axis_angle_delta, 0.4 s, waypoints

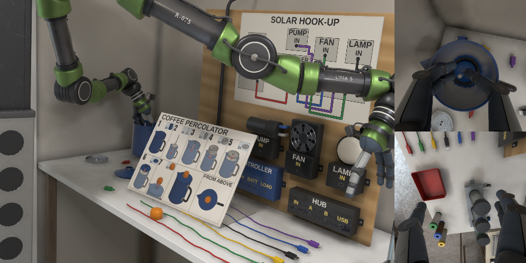R 544 -692 1064, 1 2 -100, 100 4 1, 126, tips 0 -75 146, 12 74 147, -12 74 147. L 612 454 958, 38 31 -87, 31 -93 -20, 15, tips 0 17 145, 12 -15 146, -12 -15 146. Base. Camera -375 -1247 1382, 59 78 -22, 81 -59 7

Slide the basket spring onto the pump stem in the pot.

right position: 0.0 0.0 0.0; rotation: 0.31 -0.10 -0.95 0.1; thumb: 0.0 0.0 0.0; index: 0.0 0.0 0.0; middle: 0.0 0.0 0.0
left position: 0.0 -0.1 2.5; rotation: 0.42 0.12 0.90 0.3; gripper: 1.9; thumb: 0.0 0.4 0.1; index: 0.0 -0.3 0.0; middle: 0.0 -0.3 0.1
base: 0.0 0.0 0.0
